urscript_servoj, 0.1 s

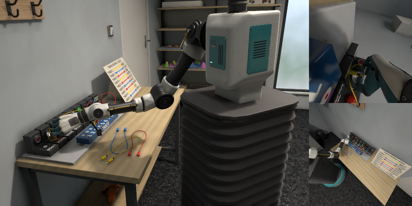R joints 19 23 69 35 -14 -85, 627 -471 801, 66 -63 -41, 71 70 9, 12, tips 18 28 106, 17 66 108, 6 44 75, -10 40 66, -22 39 59. Torso joints 336. Base. Camera 641 673 1307, -40 -85 -34, -90 43 -3
servoj([0.3366, 0.4029, 1.2054, 0.6138, -0.2390, -1.4774])
rq_move(224)
set_thumb([0.018, 0.028, 0.106])
set_index([0.017, 0.066, 0.108])
set_middle([0.006, 0.044, 0.075])
set_ring([-0.010, 0.040, 0.066])
set_little([-0.022, 0.039, 0.059])
set_torso([0.336])
set_base([0.000, 0.000, 0.0000])

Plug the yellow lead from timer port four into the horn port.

servoj([0.3009, 0.4049, 1.2814, 0.4859, -0.2678, -1.3394])
set_index([0.017, 0.065, 0.108])
set_middle([0.006, 0.044, 0.074])
set_ring([-0.010, 0.040, 0.067])
set_little([-0.021, 0.040, 0.059])
set_base([0.000, 0.000, 0.0001])
